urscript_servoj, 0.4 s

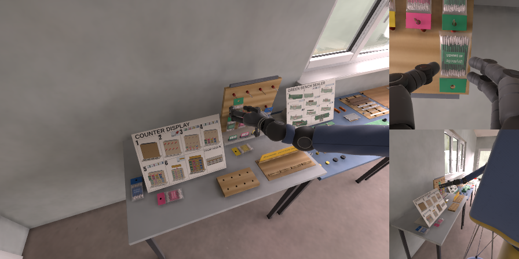R joints 81 68 -114 124 19 -40 -11, 818 -295 1041, 92 24 -32, -25 97 2, 51, tips 0 -38 176, 15 35 178, -15 36 178. Torso joints 777. Base. Camera 137 -15 1595, 71 -5 -70, -8 -100 -1
servoj([1.4165, 1.1946, -1.9977, 2.1611, 0.3316, -0.6978, -0.1866])
rq_move(170)
set_thumb([0.000, -0.038, 0.176])
set_index([0.015, 0.035, 0.178])
set_middle([-0.015, 0.036, 0.178])
set_torso([0.777])
set_base([0.000, 0.000, 0.0000])

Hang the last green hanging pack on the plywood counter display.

servoj([1.2924, 1.1384, -1.9982, 2.0831, 0.6746, -0.6029, -0.3924])
rq_move(195)
set_thumb([0.000, -0.030, 0.174])
set_index([0.015, 0.029, 0.177])
set_middle([-0.015, 0.031, 0.177])
set_base([0.000, 0.000, -0.0002])
